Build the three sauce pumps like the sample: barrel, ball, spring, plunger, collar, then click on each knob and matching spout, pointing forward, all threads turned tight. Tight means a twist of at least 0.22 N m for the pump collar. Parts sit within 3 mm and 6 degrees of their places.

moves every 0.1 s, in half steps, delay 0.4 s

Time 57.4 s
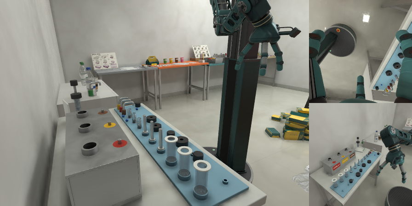C519 R599525418500600500401500487148t500416653i573542653m427542653e586482479

hold
R489500509500508500500t500506500i495497500m505497500
R470498523500522500500t500512500i490494500m510494500
R454498536500534500500t500511500i490494500m510494500
R450498540500538500500t500509500i491495500m509495500
R450500540500540500500t500506500i491495500m509495500
R449500538500540500500t500505500i491495500m509495500
R449500538500540500500t500505500i491495500m509495500
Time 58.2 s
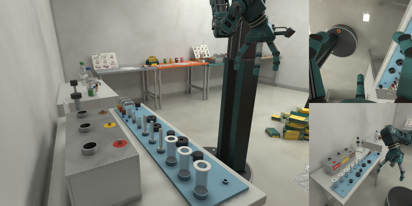C519 R594525421500600500400500500130t500427653i563537653m437537653e584486484

R451498539500538500500t500507500i491495500m509495500
R451498539501538502500t500508500i490494500m510494500
R450498540501538502500t500508500i490494500m510494500
R450498540500538500500t500508500i496498500m504498500
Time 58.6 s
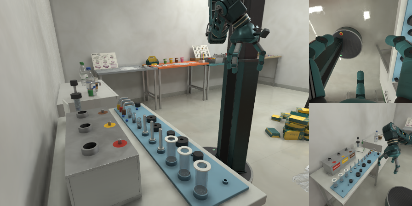C519 R583525429500600500404500528109t500434653i553530653m447530653e580492494

R450500537500538500500t500508500i497498500m503498500
R450500537500538500500t500508500
R450500537501540502500t500503499i491495498m509495498
R450498540501540502500t500519496i472484491m528484491
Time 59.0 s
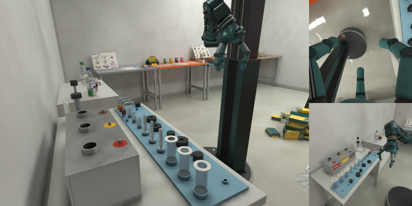C519 R573524438500600500415500553086t500444653i542524653m458524653e578496503

R451498539500538500500t500505499i495497499m505497499
R450498540500538500500t500498501i509505502m491505502
R449498538500538500500i516509504m484509504
R449500538501540502500
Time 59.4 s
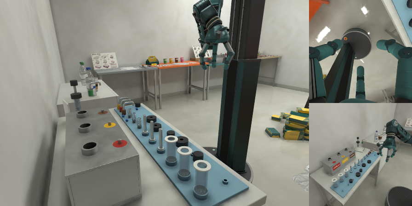C519 R562524445500600500433500575061t500455652i531518650m469518650e576499510

R450498537501540502500
R451498539501538502500
R450498537500538500500
R451500539500538500500
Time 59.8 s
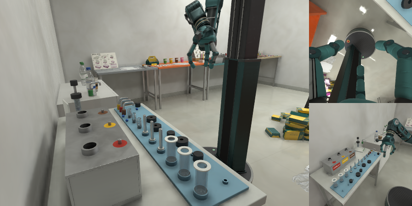C519 R552524453500600499456501590074t500454653i539523652m461523652e576501516

R450500540500538500500
R449498538501538502500
R449498538501540502500
R451498539501540502500
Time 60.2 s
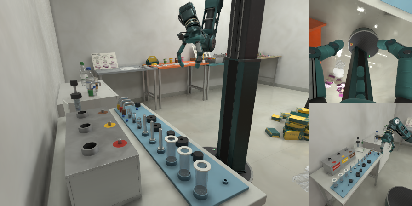C519 R542523461500600500483501598076t500453653i540523653m460523653e575502520

R451498539500538500500
R450498537500538500500
R449498538500538500500
R449498538501538502500
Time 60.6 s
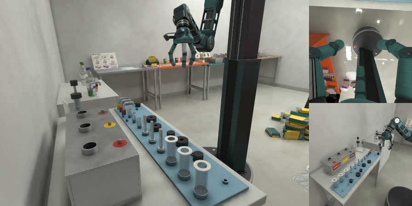C519 R531523469500600500511500599076t500453653i540523653m460523653e574502523

R451500539501538502500
R458500533501536502500
R464498528500530500500
R476498518500518500500
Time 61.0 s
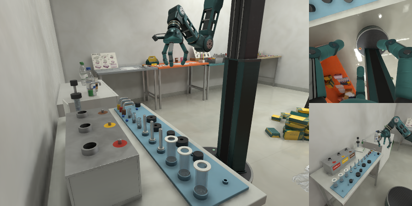C519 R521523477500600500537500593076t500453653i540523653m460523653e572502525

hold
hold
hold
hold
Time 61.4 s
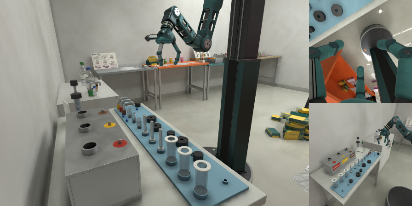C519 R513523483500600499556500583076t500453653i540523653m460523653e570502526

R500500500
B500500502
B500500509
B500500518
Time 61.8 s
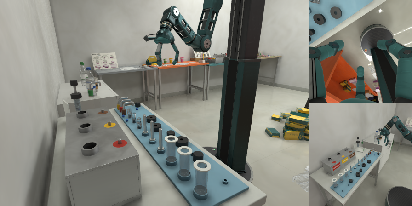C519 R513523483500600500556500583076t500453653i540523653m460523653e570502526

B500500528
B500500537
R502500499 B500500546
R502500499 B500500554
R502500499 B500500561
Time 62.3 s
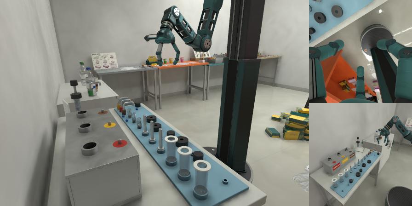C519 R515523480500600500553500585076t500453653i540523653m460523653e571502524

B500500566
R502500499 B500500572
B500500577
B500500581
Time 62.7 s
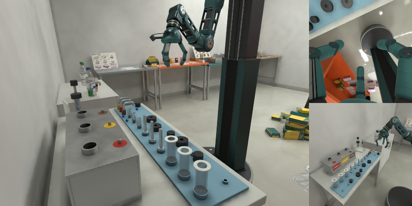C519 R524523467500600500541500591076t500453653i540523653m460523653e574502518

B500500584
B500500586
B500500587
B500500587
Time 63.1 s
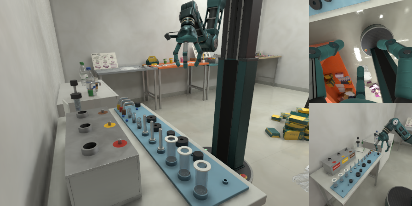C519 R542523451500600500522500598076t500453653i540523653m460523653e579502511

B500500586
B500500584
B500500581
B500500575
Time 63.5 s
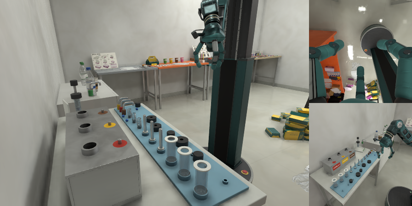C519 R566523437500600500497500600076t500453653i540523653m460523653e588502504

B500500570
B500500564
B500500558
B500500550
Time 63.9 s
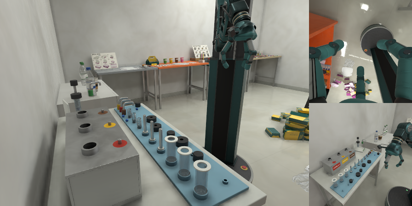C519 R592523429500600500474500596076t500453653i540523653m460523653e597502500

B500500542
R498500499 B500500533
B500500524
B500500515
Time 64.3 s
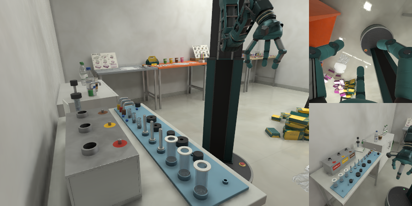C519 R612523428500600500457500590076t500453653i540523653m460523653e604502498

R497500501
B506500500
B517500499
B529500499
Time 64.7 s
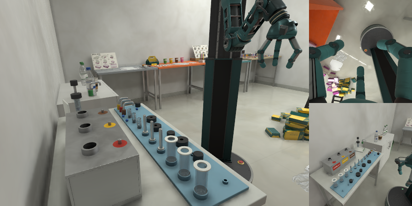C519 R622523428500600500449500586076t500453653i540523653m460523653e607502498

B539500499
R497504488 B548500499
B557500499
B564500500
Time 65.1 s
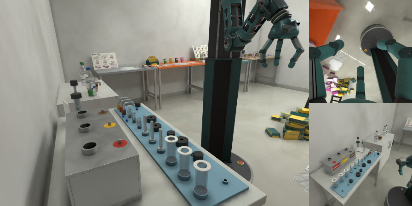C519 R621522427500600500448501586076t500453653i540523653m460523653e606502496

B568500500
B570500500
B571500499
B570500499
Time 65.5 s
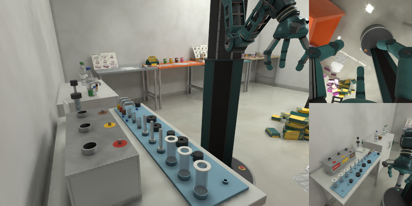C519 R614522405500600500449500586076t500453653i540523653m460523653e599502471

B566500499
B561500500
B554500500
B545500500
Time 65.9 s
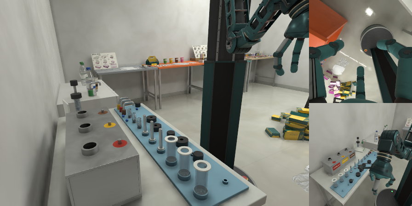C519 R606523377500600500449500586076t500453653i540523653m460523653e590502443

B535500499
B525500500
B514500500
B505500498
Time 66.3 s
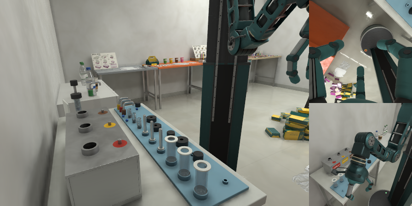C519 R599523355500600500449500586076t500453653i540523653m460523653e584502426

B500500490
B499500478
B499500465
B500500455
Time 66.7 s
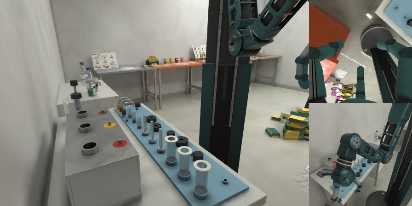C519 R595523344500600500449500586076t500453653i540523653m460523653e581502414

R495502496 B501500445
R496500499500502500500 B501500437
B500500429
B500500424
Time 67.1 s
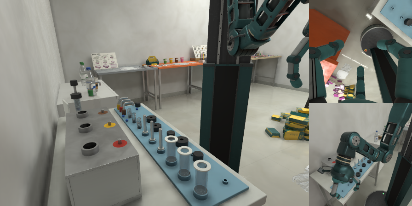C519 R590522345500600500454500589076t500453653i540523653m460523653e579502415

R500500502 B500500420
B500500418
B500500416
B500500418
